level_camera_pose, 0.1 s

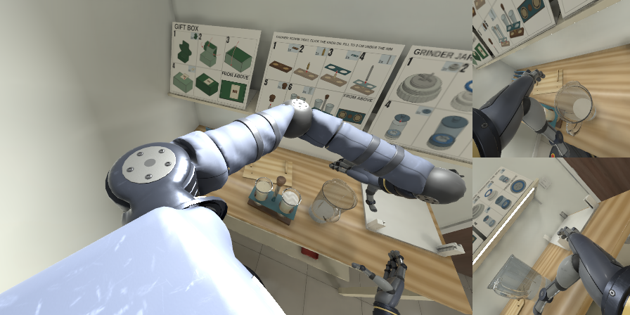R 480 645 95, -21 0 98, 98 -1 21, 96, tips 15 -36 106, 21 130 107, 4 130 108, -13 131 104, -31 125 84. L 393 474 267, 0 100 0, 22 0 -98, 96, tips 15 36 106, 21 -130 107, 4 -130 108, -12 -131 104, -30 -124 84. Base. Head 55 50. Camera 776, 0 76 64, 100 0 0
R620661274479500598598499521096t500500500i500500500m500500500r500500500l500500500 L598619317500600500522500402096t500500500i500500500m500500500r500500500l500500500 B500500500 E500500

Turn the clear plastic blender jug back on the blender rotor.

Rl500500499 L597614315500600500508500400096t501500499i501500500l500499499 E499500
